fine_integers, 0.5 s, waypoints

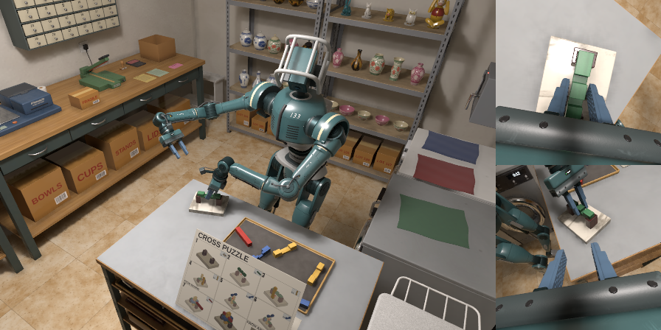R 487 -323 189, -7 79 -61, 100 9 1, 40. L 484 -107 71, 27 -31 -91, -77 -64 0, 29. Base. Camera 1191 954 1177, -54 -60 -59, -76 65 3
48750,-32305,18938,-15834,-17418,-7833,3971,48433,-10683,7101,26364,-12311,5682,2852,0,0,0

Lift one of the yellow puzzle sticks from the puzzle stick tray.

48752,-32305,18949,-15835,-17419,-7830,3971,48449,-10499,8662,26368,-12303,5684,3373,-1,3,0
